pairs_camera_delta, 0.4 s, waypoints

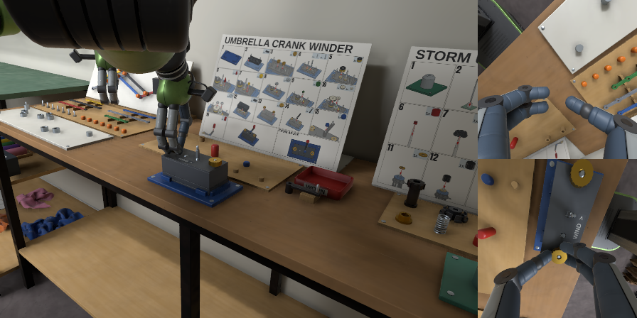R -128 -29 669, -5 93 37, -28 34 -90, 13, tips 0 -15 143, 12 12 145, -12 16 146. L -326 -145 839, -5 93 36, -20 -37 91, 22, tips 0 20 130, 12 -19 131, -12 -19 130. Base. Camera 302, 5 -93 -37

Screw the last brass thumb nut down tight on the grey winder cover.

R: position x=+1 y=+0 z=+0 rotation rx=-2.4 ry=+48.9 rz=+19.2 grip=-13 thumb thumb_x=+0 thumb_y=+18 thumb_z=-8 index index_x=+0 index_y=-12 index_z=-5 middle middle_x=+0 middle_y=-18 middle_z=-7 | L: position x=-1 y=+0 z=+0 rotation rx=-0.1 ry=+0.3 rz=+0.1 grip=+1 thumb thumb_x=+0 thumb_y=+0 thumb_z=+0 index index_x=+0 index_y=+0 index_z=+1 middle middle_x=+0 middle_y=+0 middle_z=+1 | base forward=+0 left=+0 turn_left=+0.0
